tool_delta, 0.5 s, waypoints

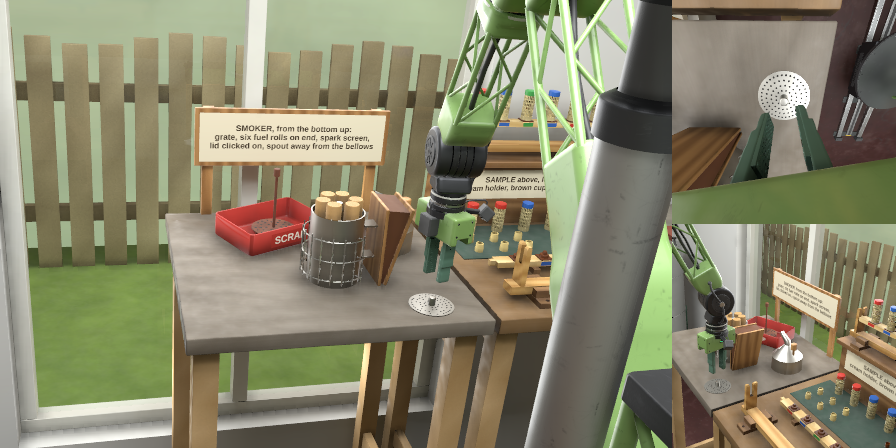R 238 622 1271, -1 100 0, 50 0 -87, 30. Base. Camera 681, 3 39 92, 100 -9 0

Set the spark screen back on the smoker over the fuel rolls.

R500500508500500500500 B500500500
